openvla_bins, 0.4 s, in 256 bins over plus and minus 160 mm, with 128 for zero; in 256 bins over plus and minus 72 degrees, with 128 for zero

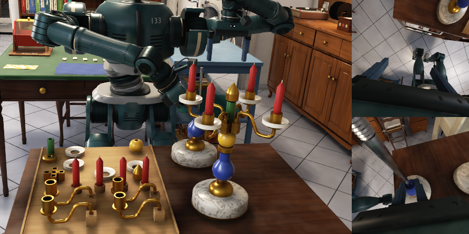R 60 -6 1140, 62 67 41, 20 37 -91, 23. L 169 -199 1346, -7 93 36, -98 1 -21, 110. Base. Camera 543, 7 -93 -36

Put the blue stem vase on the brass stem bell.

128 129 129 128 128 128 84 128 128 128 128 128 128 255 128 128 128
